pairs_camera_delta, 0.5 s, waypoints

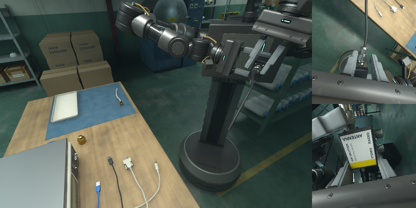R 324 -119 453, 76 42 -50, -10 83 55, 55. L 269 -99 390, -28 82 51, -73 -52 44, 29. Camera 513, -3 -82 -57

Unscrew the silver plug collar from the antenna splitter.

R: position x=+2 y=+0 z=-2 rotation rx=-0.1 ry=-0.1 rz=+0.1 grip=-10 | L: position x=+5 y=+6 z=-1 rotation rx=+34.5 ry=-19.2 rz=+34.8
